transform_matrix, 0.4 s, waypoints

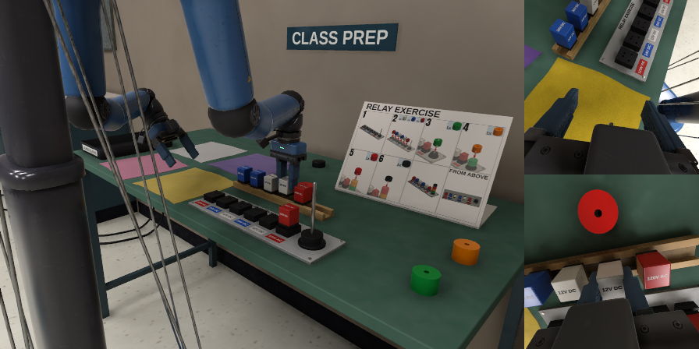R 488 -51 63, 0 0 -100, 0 -100 0, 33. L 333 243 107, 17 -65 -74, -97 -26 0, 94. Base. Camera -299 -753 436, 66 68 -31, 72 -70 1
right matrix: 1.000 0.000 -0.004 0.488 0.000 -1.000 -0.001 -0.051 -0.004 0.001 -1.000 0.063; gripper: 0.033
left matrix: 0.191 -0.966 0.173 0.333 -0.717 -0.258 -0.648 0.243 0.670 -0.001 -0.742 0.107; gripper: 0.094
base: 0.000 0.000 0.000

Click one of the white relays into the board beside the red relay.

right matrix: 1.000 0.000 0.000 0.468 0.000 -1.000 0.000 -0.061 0.000 0.000 -1.000 0.096; gripper: 0.000
left matrix: 0.204 -0.963 0.179 0.333 -0.717 -0.271 -0.642 0.243 0.666 0.003 -0.746 0.106
